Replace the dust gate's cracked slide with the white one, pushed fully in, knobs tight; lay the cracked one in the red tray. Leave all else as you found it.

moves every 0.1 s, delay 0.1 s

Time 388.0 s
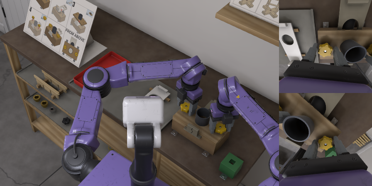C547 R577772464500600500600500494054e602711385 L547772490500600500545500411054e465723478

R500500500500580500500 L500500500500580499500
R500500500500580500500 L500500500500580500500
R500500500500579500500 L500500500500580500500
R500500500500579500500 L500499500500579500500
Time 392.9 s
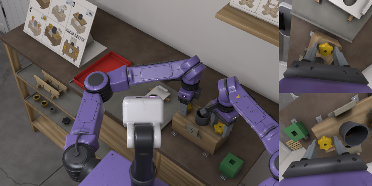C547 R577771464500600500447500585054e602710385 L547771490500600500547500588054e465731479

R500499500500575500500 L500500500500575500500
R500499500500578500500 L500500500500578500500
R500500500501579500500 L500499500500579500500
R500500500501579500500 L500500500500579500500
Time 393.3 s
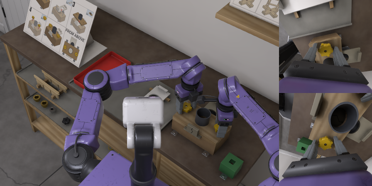C547 R577771464500600500526500596054e602711385 L547771490500600500597500525054e465727478

R500500500500580500500 L500499500500580500500
R500500500500580500500 L500500500500580499500e498492499
R500500500500580500500 L500500500500580500500
R500500500500579500500 L500500500500579500500
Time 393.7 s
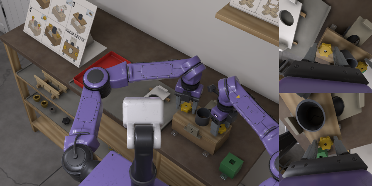C547 R577771464500600500584500554054e603711385 L547771490500600500589500454054e465724478

R500500500500579500500 L500500500500579500500
R500500499500579500500 L500500500500579500500
R500500499500580500500 L500499500499579500500
R500500500500580500500e499498500 L500499500499580500500e500495499
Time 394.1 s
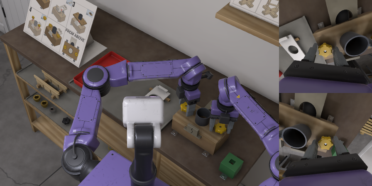C547 R577771465500600500597500474054e603712385 L547771490500600500525500403054e464722477

R500500500500580500500 L500499500499580500500
R500500500500580500500 L500500500500580500500
R500500500500579500500 L500500500500579500500
R500499500500579500500 L500500500500579499500
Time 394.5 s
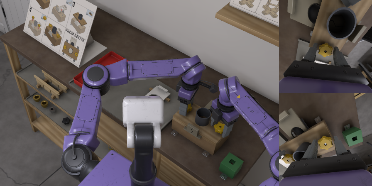C547 R577771464500600500545500411054e603711385 L547771490500600500445500417054e465720477

R500499500500574500500 L500500500500574500500
R500500500500554500500 L500500500500554500500
R500500500500532500500 L500500500500532500500
hold
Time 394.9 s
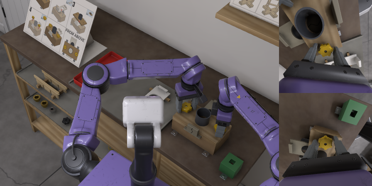C547 R577771465500600500465500406054e603712385 L547771490500600500401500484054e464717476

R500500500500504500460 L500499500500504500460
R500500500500501500460 L500499500500501500460
R500500500500500500460 L500500500500500500460
R500500500500500500490 L500500500500500500490
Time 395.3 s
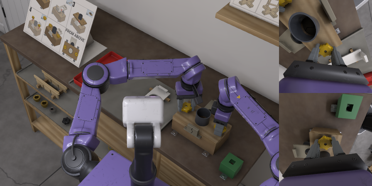C547 R577771465500600500458500409040e603712385 L547771490500600500400500491040e464717476

R500500500500495500490 L500500500500494500490
R500500500500474500490 L500500500500474500490
R500500500500452500500 L500500500500452500500
R500500500500433500500 L500499500500434500500
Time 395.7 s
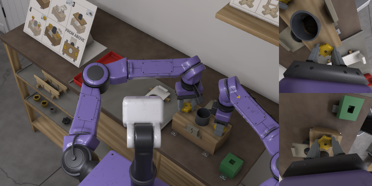C547 R577771465500600500469500405040e603712385 L547771490500600500402500480040e464717476

R500500500500425500500 L500499500500425500500e500509503
R500500500500422500500 L500499500500422500500
R500500500500421500500 L500499499500421500500
R500500500500421500500 L500499499500420500500
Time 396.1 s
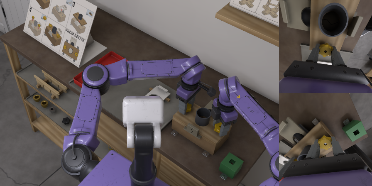C547 R577771464500600500544500410040e603711385 L547771490500600500444500417040e464719477

R500500500500420500500 L500499499500420500500
R500500500500420500500 L500499499500420500500
R500500500500420500500 L500499499500421500500
R500500500500420500500 L500499499500421500500
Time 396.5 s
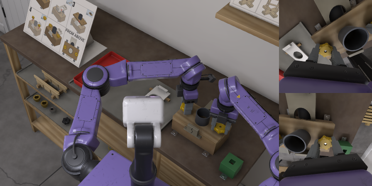C547 R577771464500600500596500472040e603711385 L547771490500600500524500403040e464722477

R500500500500420500500 L500499499500420500500
R500500500500420500500 L500499499500420500500e502513503
R500500500500420500500 L500499499500420500500
R499500500500421500500 L500499499500420500500
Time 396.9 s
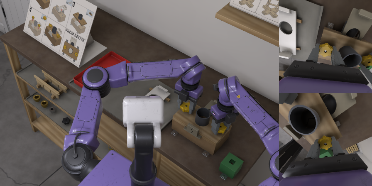C547 R577771464500600500585500553040e603710385 L547771490500600500588500453040e464724478

R499500500500421500500 L500499499500421500500
R499500500500421500500 L500499499500421500500
R499500500500420500500 L500499499500421500500
R499500500500420500500 L500499499500420500500
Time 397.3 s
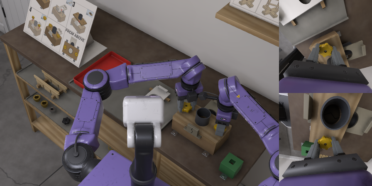C547 R577771464500600500518500598040e602710385 L547771490500600500594500533040e465728479

R499500500500425500500 L500499499500425500500
R499500500500446500500 L501499499500446500500
R499500500500468500500 L501499499500469500500
hold
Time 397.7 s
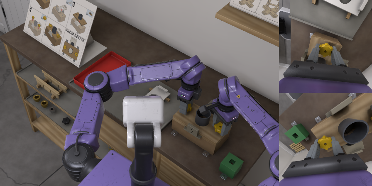C547 R577771465500600500448500585040e602710385 L547771490500600500548500588040e465731479

hold
hold
hold
R499500500500501500514 L500499499500500500514
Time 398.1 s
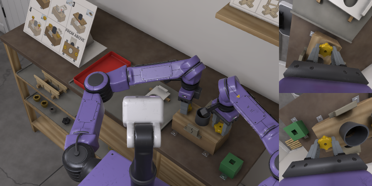C547 R577771465500600500442500581040e602710385 L547771490500600500542500591040e465731479

hold
L500500500
hold
R500500500500505500500 L500501501500506500500
R500500499500525500500 L500500500500526500500
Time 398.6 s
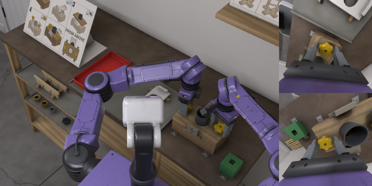C547 R577771465500600500442500582054e602710385 L547771490500600500542500591054e465731479

R500500499501548500500 L500500500500548500500
R500500499501566500500 L500500500500566500500
R500500500501575500500 L500499500500575500500
R500500500500578500500 L500500500500578500500
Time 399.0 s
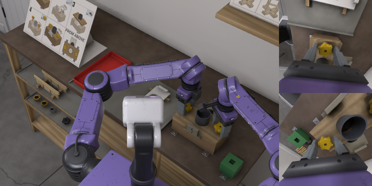C547 R577771464501600500476500597054e603710385 L547771490500600500572500569054e465729479

R500500500500579500500 L500499500500579500500
R500500500500580500500 L500500500500579500500e498491498
R500500500500580500500 L500499499500580500500
R500500500500580500500 L500500500500580500500
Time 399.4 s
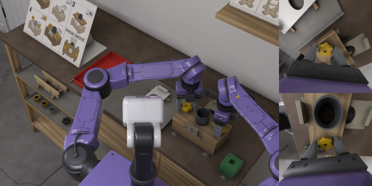C547 R577771464501600500555500584054e602710385 L547771490500600500600500494054e465726478

R500500500500579500500 L500500500500580500500
R500500500500579500500 L500500500499579500500
R500500500500579500500 L500499500499579500500
R500499499500580500500e500498499 L500500500500579500500
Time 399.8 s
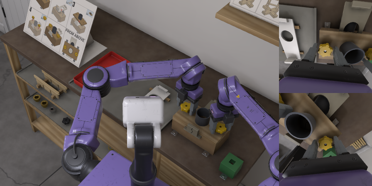C547 R577771465500600499599500515054e602711385 L547771490500600500562500421054e465723478

R500500499500580500500 L500499500500580499500
R500500499500580499500 L500500499500580500500e500496499
R500500500500579499500 L500499500500580500500
R500500500500579499500 L500500500500579500500
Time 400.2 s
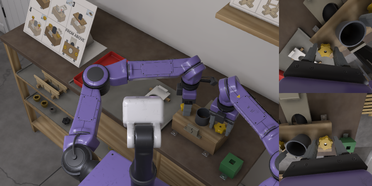C547 R577771464500600499577500437054e603711385 L547771490500600500483500401054e464720477

R500500500500579500500 L500500500500579500500
R499500500500580500500 L500500500500579500500
R499500500500575500500 L500500500500574500500
R500500500500554500500 L500500500500554500500
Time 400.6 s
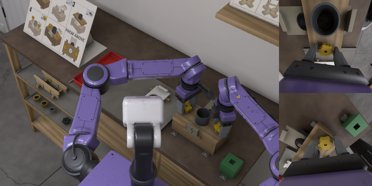C547 R577771464500600500495500400054e603712385 L547771490500600500411500455054e464718476

R500500500500531500500 L500500500
R500500500500513500500 L500499500500513500500
R500500500500504500460 L500499499500504500460
R500500500500501500460 L500499499500501500460
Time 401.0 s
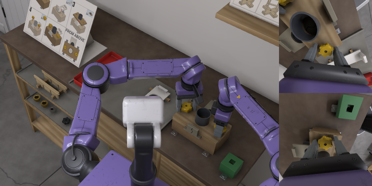C547 R577771464500600500459500409054e603712385 L547771490500600500401500490054e464717476

R500500500500500500460 L500500500500500500460
R500500500500500500490
R500500500500495500490 L500500500500495500500
R500500500500475500490 L500500500500475500500
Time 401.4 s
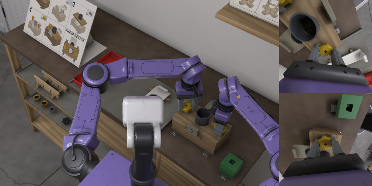C547 R577771465500600500458500409040e603712385 L547771490500600500400500491040e464717476

R500500499500452500500 L500500500500452500500
R500500499500433500500 L500500500500434500500
R500500500500425500500 L500500500500425500500
R500500500500422500500 L500500500500422500500e500509503
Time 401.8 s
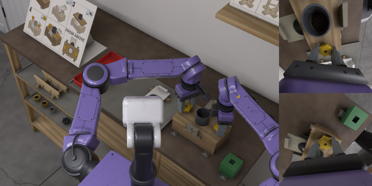C547 R577771464500600500504500400040e603712385 L547771490500600500415500447040e464718476

R500500500500421500500 L500500500500421500500
R500500500500420500500 L500500500500420500500
R500500500500420500500 L500500500500420500500
R500500500500420500500 L500499500500420500500
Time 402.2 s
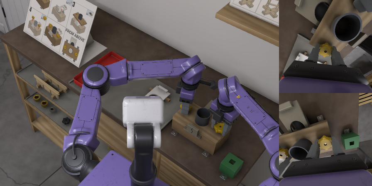C547 R577771464500600499577500436040e603711385 L547771490500600500482500402040e464720477

R500500500500420500500 L500499499500421500500
R500500501500420500500 L500499499500421500500
R500500501500421500500 L500499499500420500500e502512503
R500500501500421500500 L500499499500420500500
